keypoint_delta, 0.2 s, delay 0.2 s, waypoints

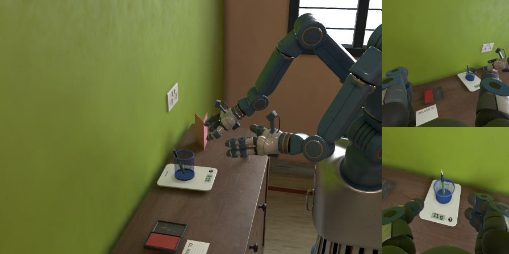R 59 769 1538, -79 61 4, 5 0 100, 70, tips 0 -47 115, 16 45 117, -15 45 116. L 141 599 1145, -82 14 55, 56 -2 83, 115, tips 0 72 116, 15 -71 117, -15 -71 117. Camera 1790, -1 44 90, 100 3 0

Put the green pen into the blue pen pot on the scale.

done
